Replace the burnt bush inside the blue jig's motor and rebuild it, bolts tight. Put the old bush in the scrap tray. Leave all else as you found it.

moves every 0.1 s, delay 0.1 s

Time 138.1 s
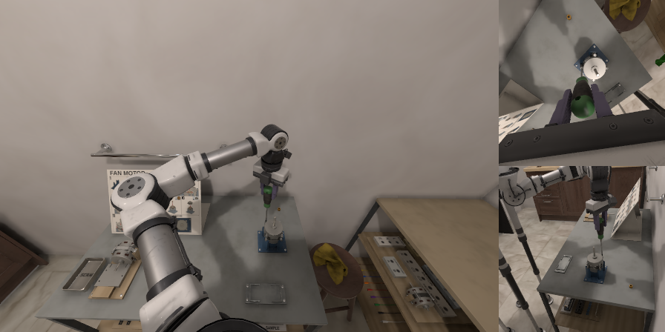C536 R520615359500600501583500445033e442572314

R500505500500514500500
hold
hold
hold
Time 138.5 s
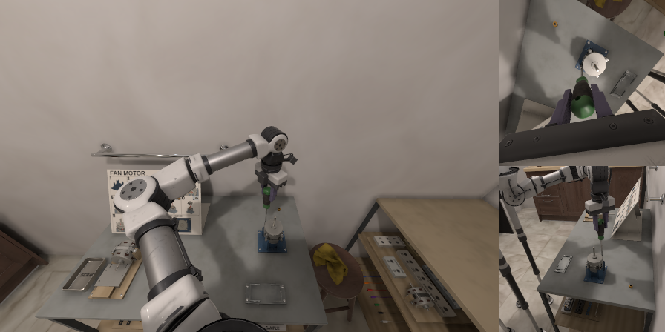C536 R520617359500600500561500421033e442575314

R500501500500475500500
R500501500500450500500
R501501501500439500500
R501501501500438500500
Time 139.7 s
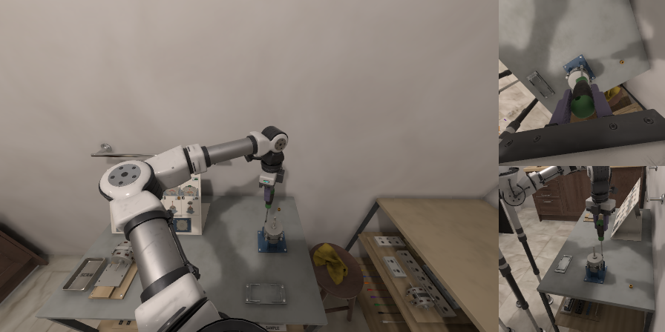C536 R520617359500600500523500597033e442562312

R499501501500438500500e501489497
R499501501500438500500
R499501501501438501500
R499501500501438501500e500498499
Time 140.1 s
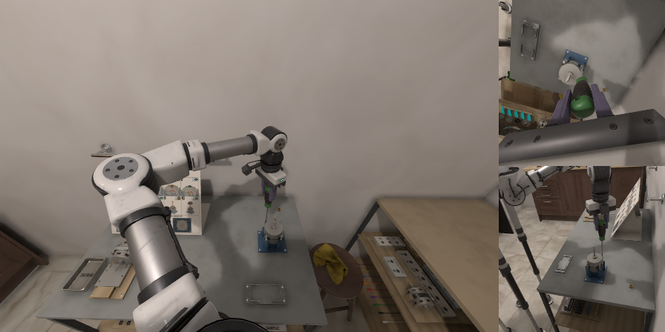C536 R520617359501600500438500579033e443557310

R499501500501438501500
R499501501500438500500e499503500
R499501500500438500500e499503500
R500501500500438501500e500501500
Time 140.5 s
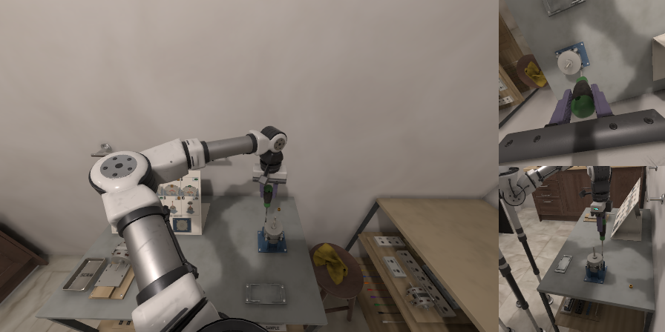C536 R519617359501600500401501512033e443556310

R500501500500438501500e500502501
R500501500500442501500
R499497500500463500500
R500493500501490500500
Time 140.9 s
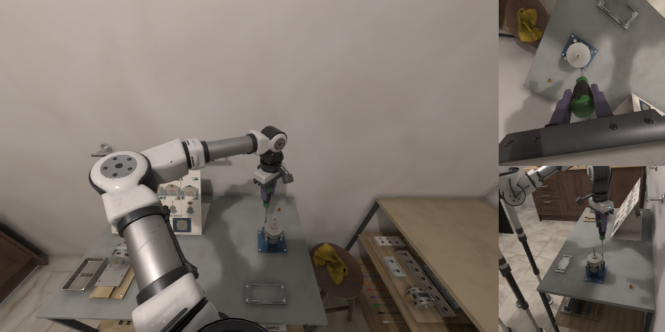C536 R519617359501600500433500426033e443556310

R500493500501523500500
R500497500500548500500
R500500501500560500500e498520507
R501500501500562500500
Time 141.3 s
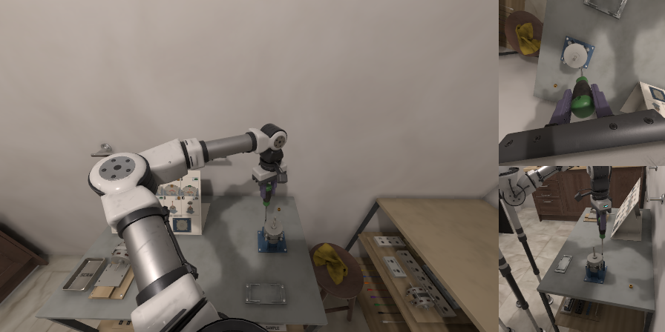C536 R519615359501600500409501459033e442556310

R501500500500561500500e500511504
R501500500500561500500
R500499500500562500500
R500500500500562500500
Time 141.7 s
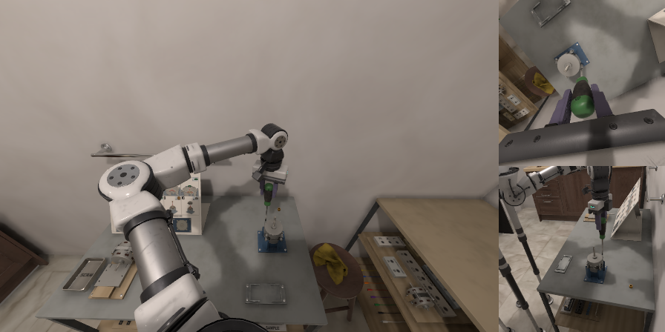C536 R519615359500600500411500545033e442562312

R501500500500562500500
R501500500500562500500
R501500500500562500500
R501500500500562499500
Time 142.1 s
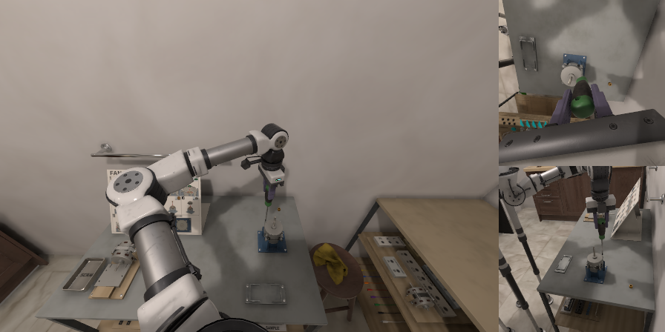C536 R520615359500600501480499598033e442568313

R501500499500562500500
R500500499500562500500
R500500499500562500500e500495499
R500500499499562500500
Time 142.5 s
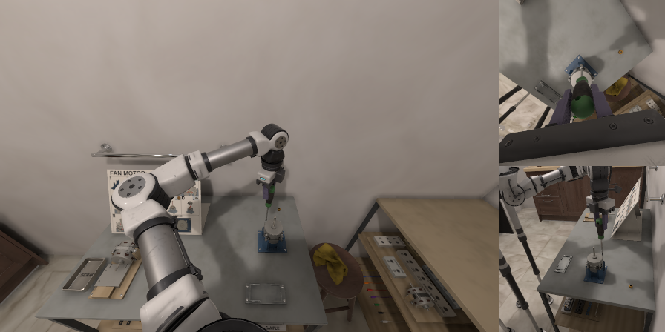C536 R520615359501600501564499577033e442572314

R499499499500562500500
R500500500500562500500e500506501
R499500500500562500500e500491498
R500500499500562500500
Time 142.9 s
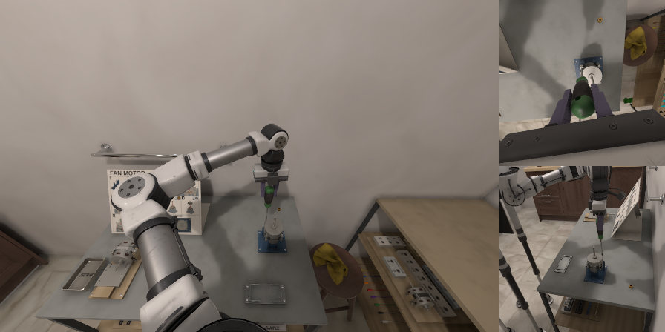C536 R520615359500600500600500498033e442572314

R499501499500562500500
R500504500500558500500
R500505501500537500500
R500504500500514500500
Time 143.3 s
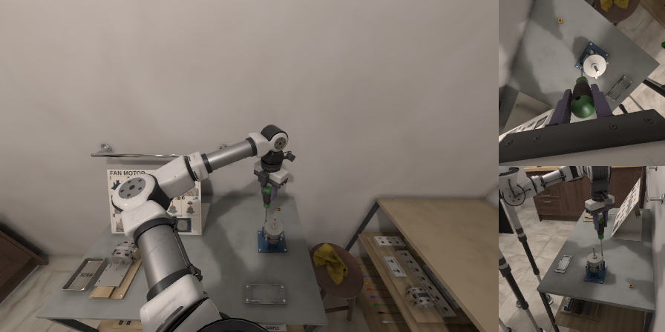C536 R520616359500600500565500424033e442573314

R500503499
hold
R500501500
hold
R500501500500496500500
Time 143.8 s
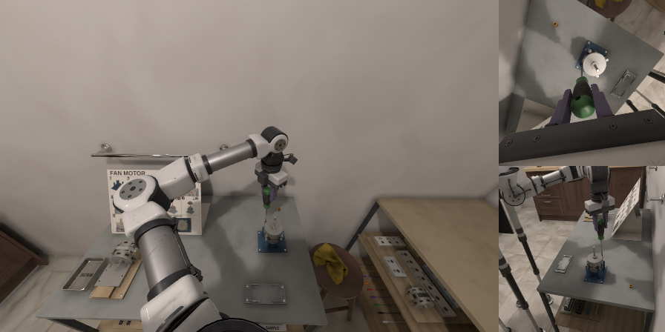C536 R520617359500600501561500421033e441574314

R500501500500475500500
R500501501500452500500
R500501501500440500500
R501501501500438500500
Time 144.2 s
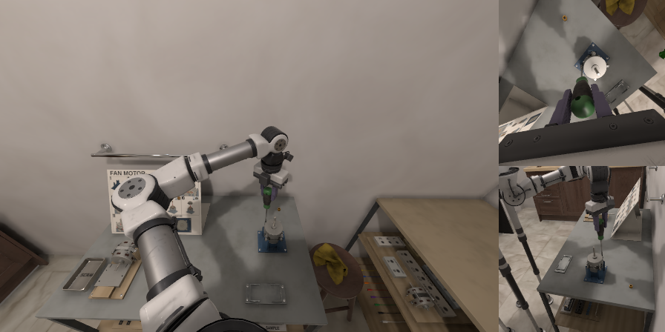C536 R520617359500600500584500446033e441573314

R501501501500438500500
R501501501500438500500
R500501501501438500500
R500501501501438500500
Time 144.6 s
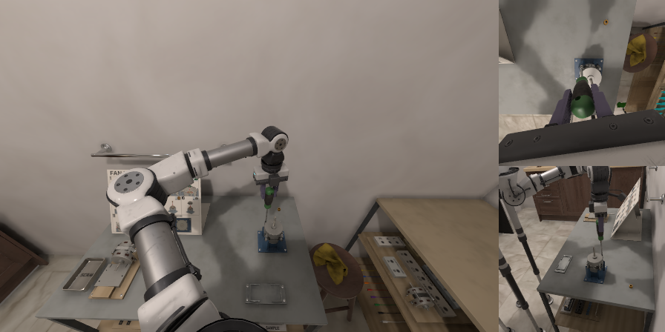C536 R520617359500600500595500532033e442568313

R500501501501438500500
R500501501500438500500
R500501501500438500500
R500501501501438500500
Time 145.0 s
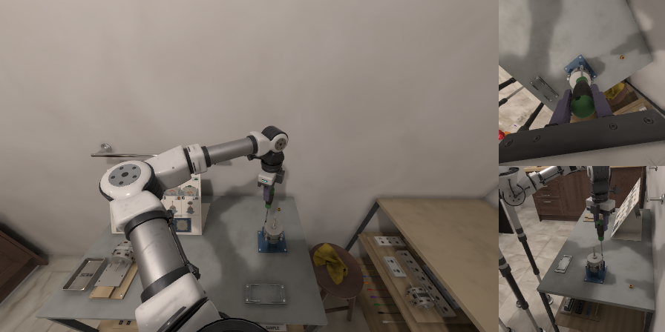C536 R520617359500600500534500594033e442562312

R499501501501438500500
R499501501501438500500e501488496
R499501501500438501500e499499499
R500501501500438501500
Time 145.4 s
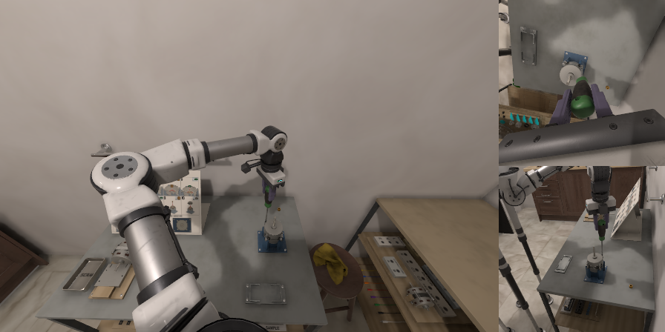C536 R520617359501600500447500585033e443556310

R499501500500438501500e499502500
R499501500501438501500e499502500
R499501500501438501500
R499501500500438501500e499501500
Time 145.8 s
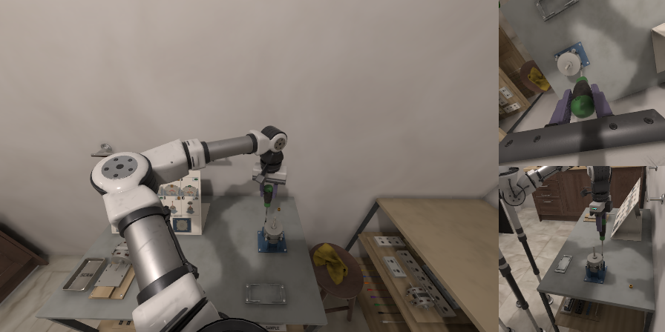C536 R519617359500600500401500512033e443556310

R500502499500438501500
R500501500500443501500e498506501
R500497500500463500500e498507501
R500493500500490500500
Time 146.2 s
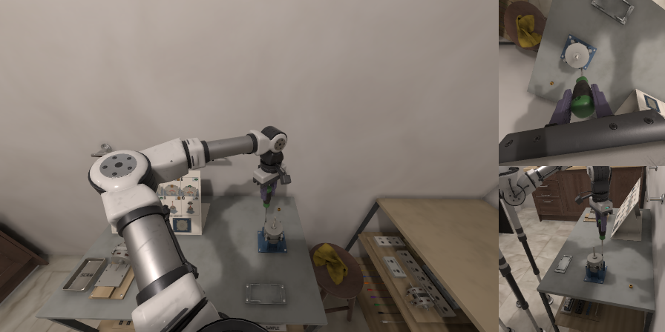C536 R519617359500600500427501431033e443556310

R500494500500522500500
R500497500500548500500
R500499501500560500500
R500500501500562500500e499510503
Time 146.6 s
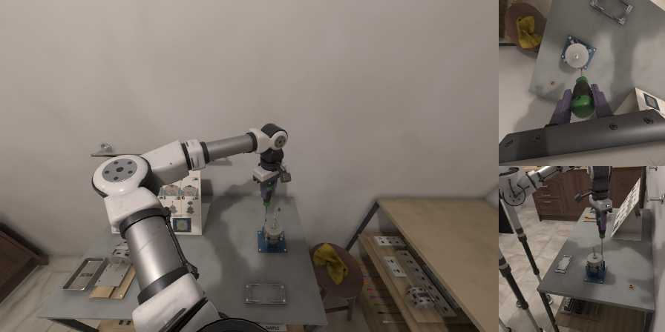C536 R519615359500600500414500449033e442559311

R501500500500562499500
R501500500500562499500
R501500501500562500500
R501499501500562500500
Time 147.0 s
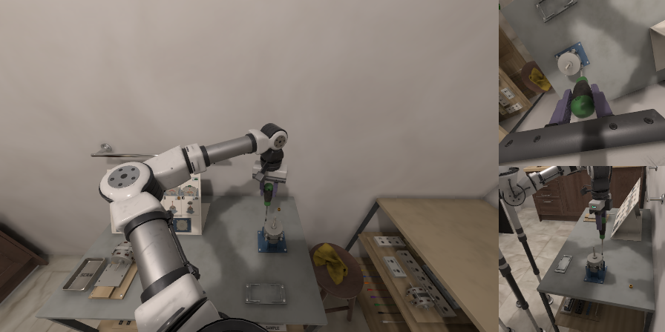C536 R519615359501600500406500535033e442564312

R501500500500561500500
R500500499500561500500
R500500499500562499500
R500500500500562500500
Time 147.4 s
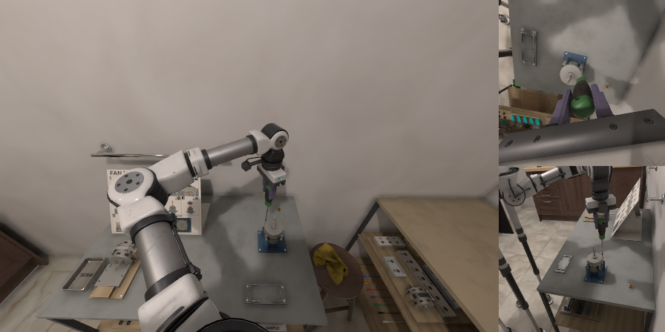C536 R520615359500600501469500595033e442569313

R501500500500562500500e500504501
R501500499500562500500e500495499
R500500499500562500500
R500499499500562500500
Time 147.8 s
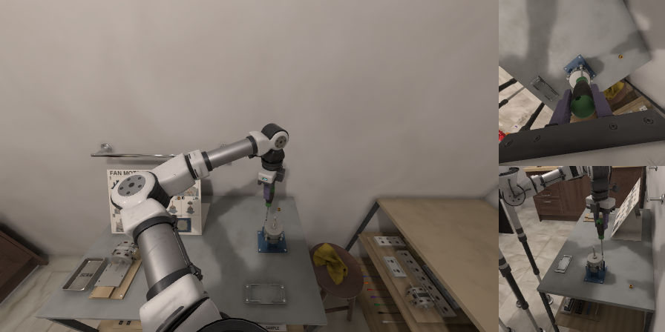C536 R520615359500600501545499589033e442571314

R500500499500562500500e500501500
R499500499500562500500e499494498
R499500500500562500500
R500500500500562500500
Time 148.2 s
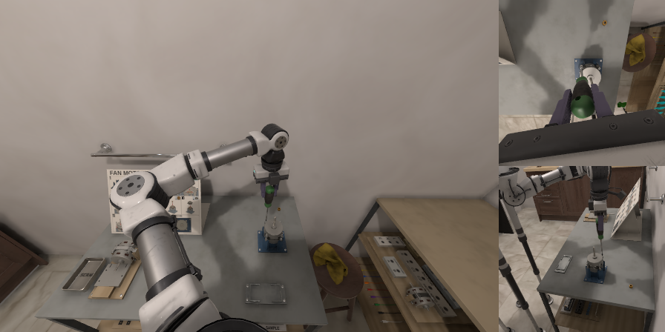C536 R520615359500600501600500509033e442571313

R500502500500562500500
R499503500500558500500
R500504499500537500500
R500505499500514500500
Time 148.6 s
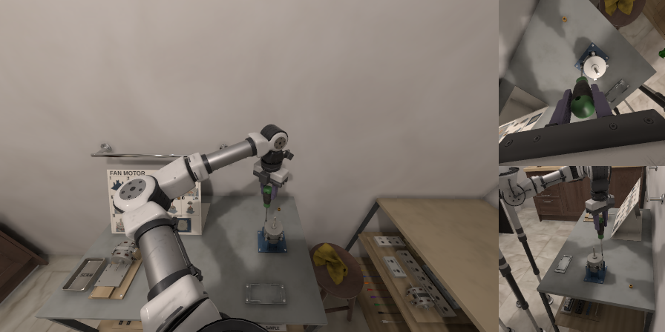C536 R520616359501600501571500429033e442575314

hold
hold
R500501500500500500500
hold
R500501501500496500500
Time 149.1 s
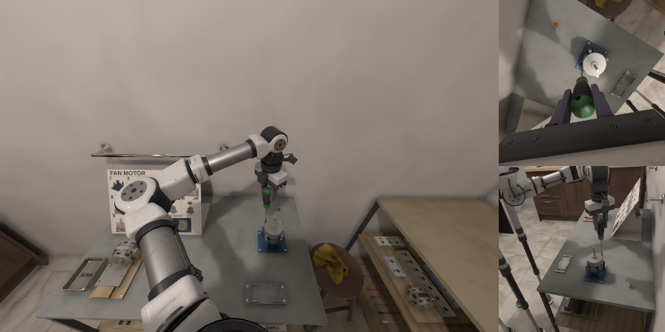C536 R520617359500600501561500421033e442576314

R500501501500475500500
R501501501500452500500
R501501501500441500500
R501501501500439500500
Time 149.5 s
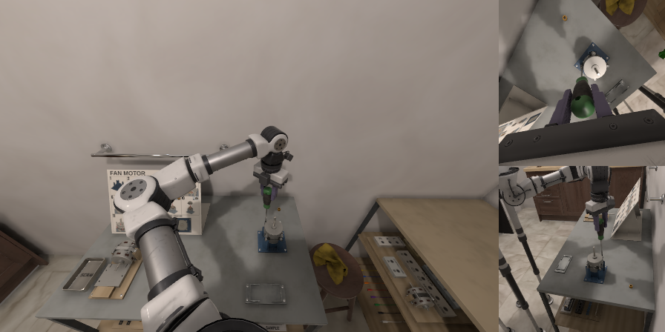C536 R520617359500600500584500446033e442574314

R500501501501438500500
R500501501501438500500
R500501501501438500500
R500501501500438500500
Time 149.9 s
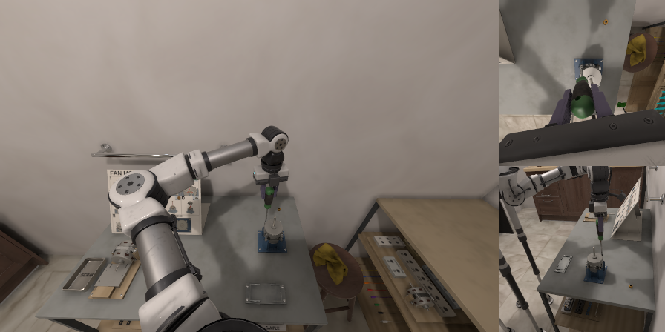C536 R520617359500600500595500532033e442569313

R500501501500438500500
R500501501501438500500
R500502501501438500500
R500502501500438500500
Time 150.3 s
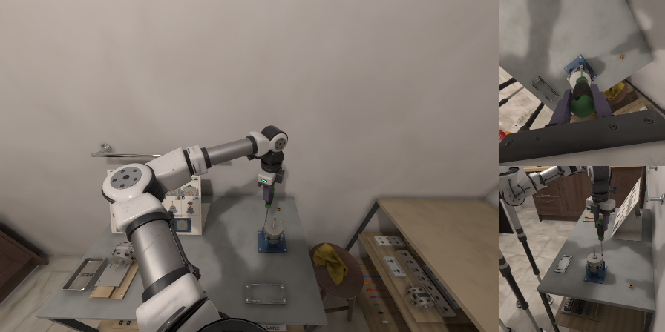C536 R520617359500600500534500594033e442564312

R500502501500438500500
R500502501500438501500
R499502500501438501500
R499502500501438501500e500498499
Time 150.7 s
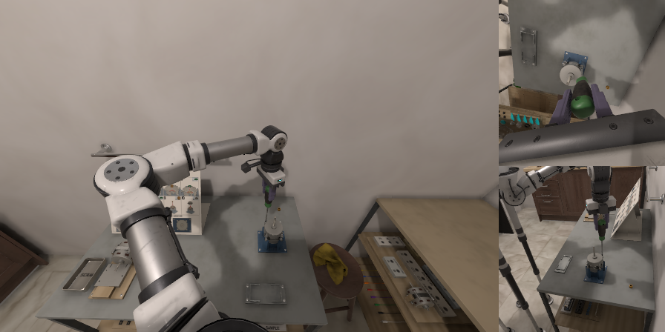C536 R520617359500600500448500585033e443558311

R499502500500438500500e498503500
R499502501500438500500e500500500
R499502500500438501500e499502500
R500502500500438501500
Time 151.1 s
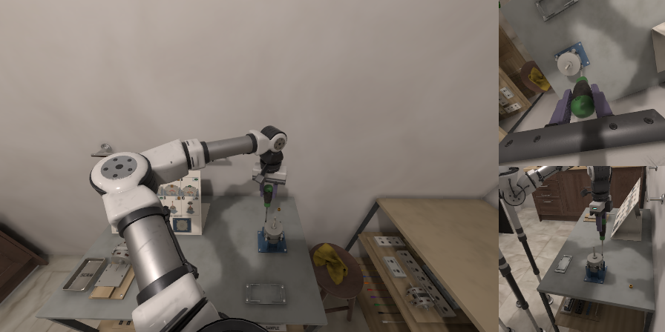C536 R519617359501600500401501512033e443556310

R500502500500438501500e499501500
R500501499500442500500e499502500
R500497499500463500500
R500494500500490500500
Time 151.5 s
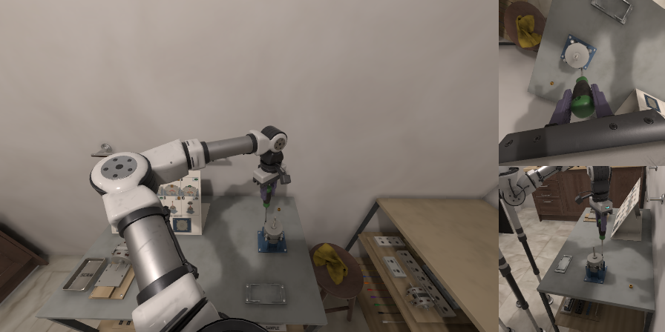C536 R519617359500600500427501432033e442556310

R500493500500522500500
R500497501500547500500
R500499501500560500500
R501500501500562500500
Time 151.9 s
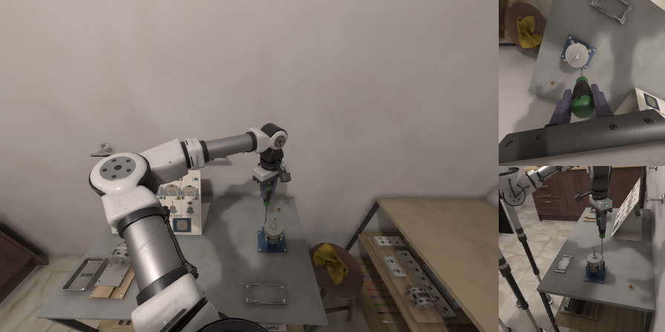C536 R519615359500600500414500449033e442557310

R500500500500562500500e499511503
R500500500500562499500
R501500500500562499500
R501500501500562500500
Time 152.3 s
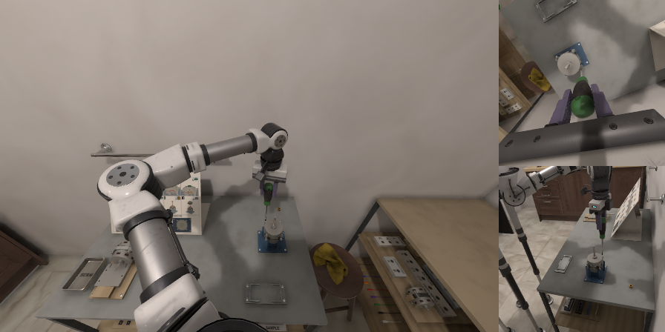C536 R519614359500600500406500535033e442563312

R501500500500562500500
R501500500500562500500
R501500499500562500500
R500500500500562500500
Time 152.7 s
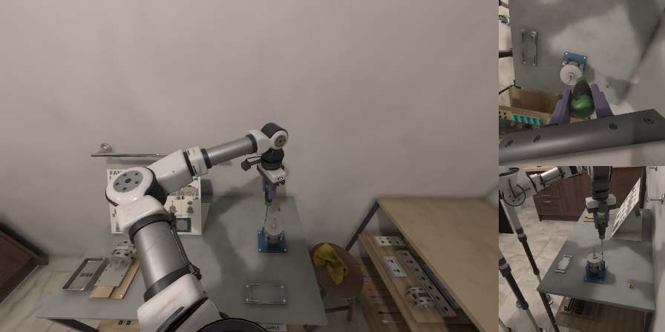C536 R520615359500600500469500595033e442568313

R500500499500562500500
R500500499500561499500e498497498
R500500499500561500500
R500499500500562500500
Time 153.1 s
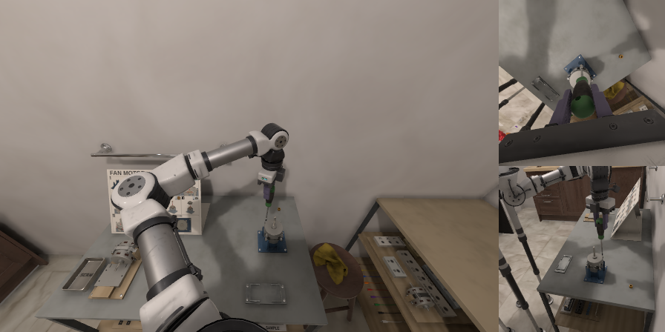C536 R520615359501600501555499584033e442571314

R501500499500563500500
R500500500500562500500e499494498
R499500499500562500500e499490497
R499499499500562500500
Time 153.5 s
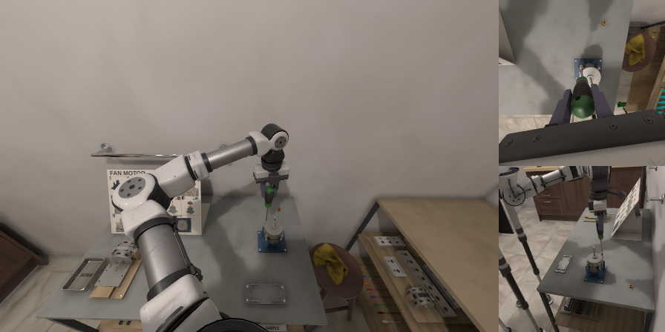C536 R520615359501600501600499509033e442571314

R500502499500562500500
R500504500500558500500
R499505500500537500500
R500504500500514500500
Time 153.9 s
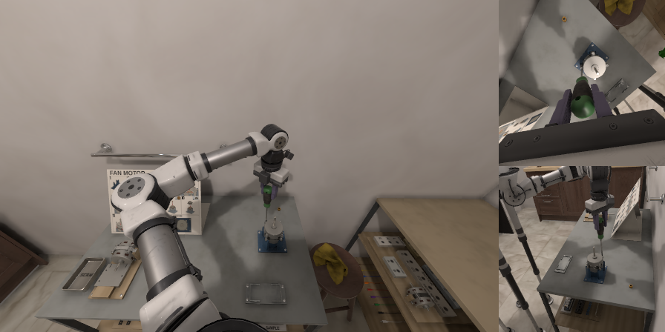C536 R520615358500600501570500429033e441573314

R500503500
hold
hold
R500502501500475500500
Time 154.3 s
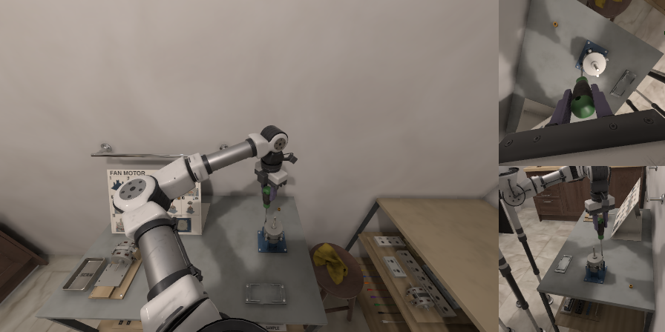C536 R519616359500600501561500421033e441574314

R501502501500450500500
R501501501500438500500
R501501500500437500500
R500501501501438500500
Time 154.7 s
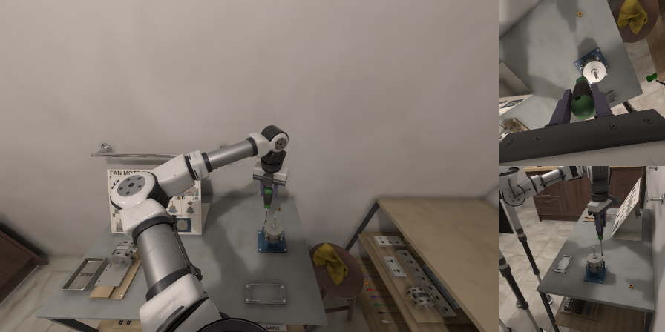C536 R520616359500600500597500477033e442571314

R500501501501438500500
R500501501500438500500
R500501501500438500500
R500501501501438500500
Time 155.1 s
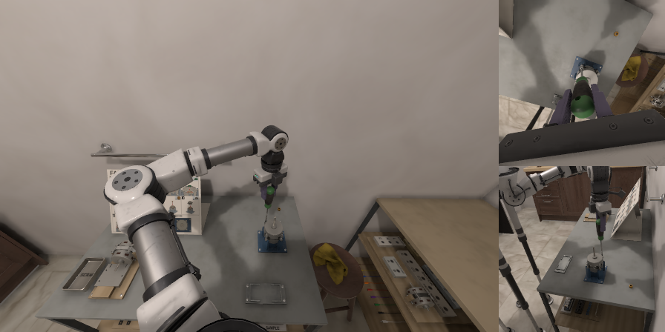C536 R520616359500600500579500562033e442566313

R500501501501438500500
R500501501500438500500
R500501501500438500500
R499501501500438501500e502487497
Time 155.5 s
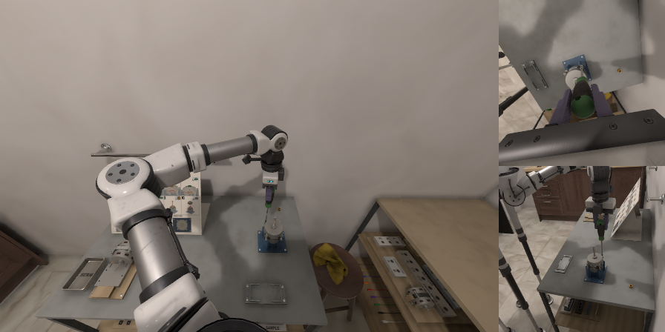C536 R520616359500600500501500600033e442560311

R499501501501438501500
R499501500501438501500e500497499
R499501500501438501500e499500499
R499501500500438500500
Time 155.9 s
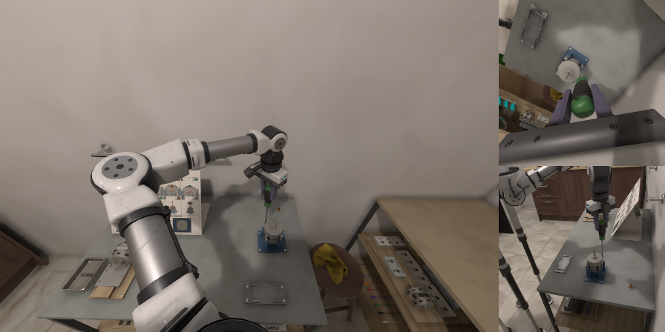C536 R520617359500600500422500563033e443556310

R499501501500438500500e499502500
R499501500500438501500
R499501500500438501500e500502501
R499501499500438501500e499502500
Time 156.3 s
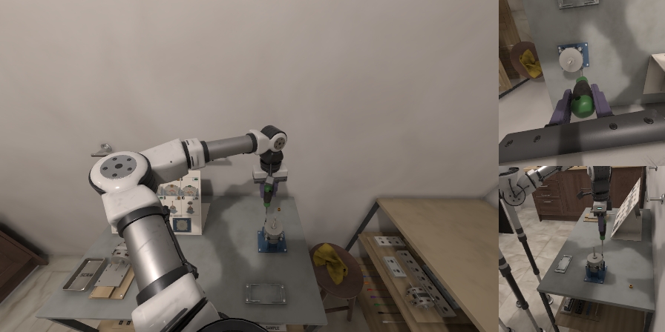C536 R519616359501600500402501479033e443556310

R500501499500442501500
R500497500500463501500
R500493500500490501500
R500493500500523500500
